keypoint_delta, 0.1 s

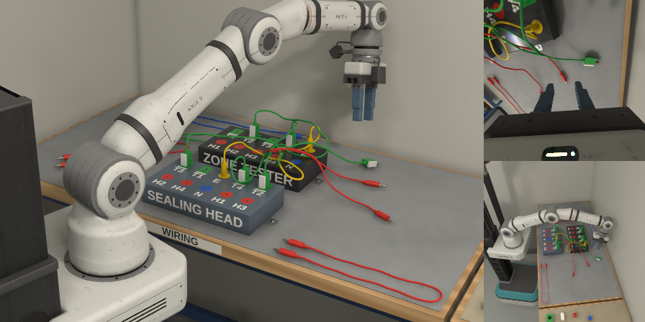R 290 662 1629, -1 95 -31, 65 25 72, 37. Base. Camera 805, 1 43 90, 100 -2 0

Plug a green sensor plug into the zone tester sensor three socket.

R502501500485501511506496487 B500500500
